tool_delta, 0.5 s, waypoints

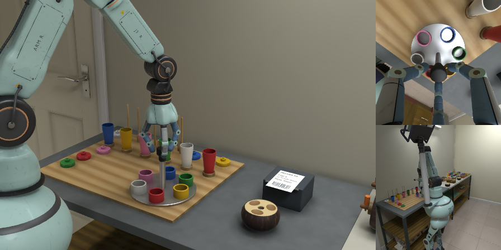R -74 536 1233, 1 100 0, 95 0 -31, 44, tips 0 -30 146, 26 15 146, -26 15 147. Base. Camera 683, 0 35 94, 100 -1 0

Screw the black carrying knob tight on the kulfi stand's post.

R500500500500500374501t500500500i500499500m500500500 B500500500
